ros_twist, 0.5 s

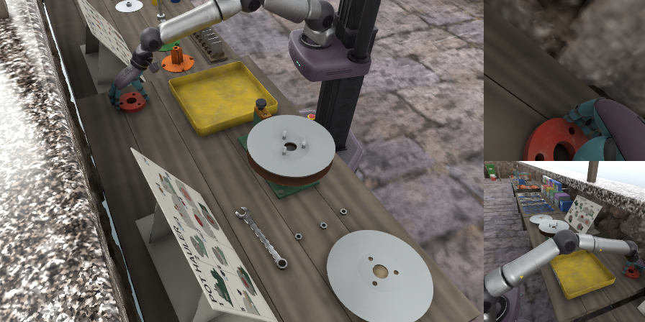R 810 182 797, 0 -1 -100, 98 22 0, 91, tips 16 -9 124, 21 96 126, 4 99 125, -12 95 121, -27 92 108. Base. Camera 682 1341 1674, -16 -66 -73, -97 22 1

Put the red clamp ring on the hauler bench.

twist: {linear: {x: 0.000, y: 0.000, z: 0.000}, angular: {x: 0.00, y: 0.00, z: 0.00}}
gripper: {position: 0.096}
thumb: {thumb_x: -0.001, thumb_y: -0.080, thumb_z: -0.024}
index: {index_x: 0.003, index_y: 0.065, index_z: -0.014}
middle: {middle_x: -0.002, middle_y: 0.050, middle_z: -0.008}
ring: {ring_x: 0.000, ring_y: 0.050, ring_z: -0.009}
little: {little_x: 0.000, little_y: 0.034, little_z: -0.020}
cmd_vel: {linear: {x: 0.000, y: 0.000}, angular: {z: 0.000}}
